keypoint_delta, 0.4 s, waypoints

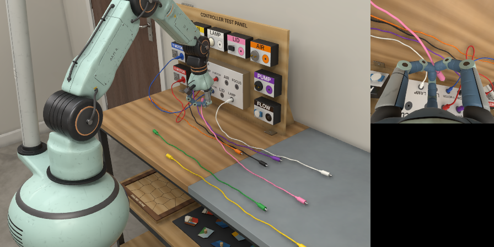R 23 721 1545, 6 99 12, -46 -8 89, 0, tips 0 0 131, 8 7 131, -9 5 130. Base. Camera 828, -3 45 89, 100 7 0

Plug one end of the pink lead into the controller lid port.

R481469565527496494549491510t500513490i484489486m518491486 B500500500
